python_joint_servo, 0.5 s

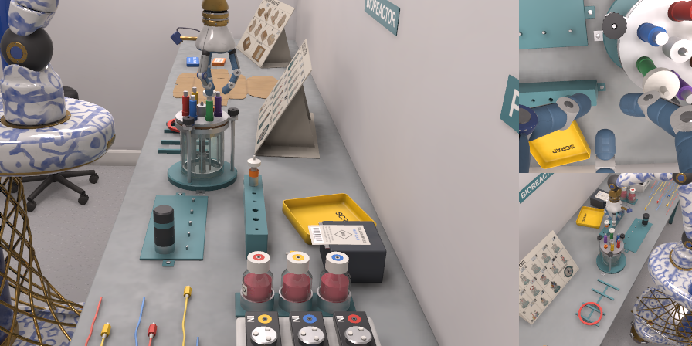R joints 0 18 10 105 -4 58 -53, 485 57 272, 0 -1 -100, 43 90 -1, 29, tips 0 -23 147, 20 11 147, -20 11 146. Torso joints 578. Base. Camera 702 -1297 668, -7 91 -41, 100 9 3
arm.servo_j([0.004, 0.314, 0.170, 1.830, -0.074, 1.005, -0.924])
arm.gripper.move(0.029)
arm.move_thumb(0.000, -0.023, 0.147)
arm.move_index(0.020, 0.011, 0.147)
arm.move_middle(-0.020, 0.011, 0.146)
torso.move(0.578)
base.move(0.000, 0.000, 0.000)

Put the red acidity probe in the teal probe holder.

arm.servo_j([-0.124, 0.150, 0.245, 2.035, -0.045, 0.969, -0.700])
arm.gripper.move(0.030)
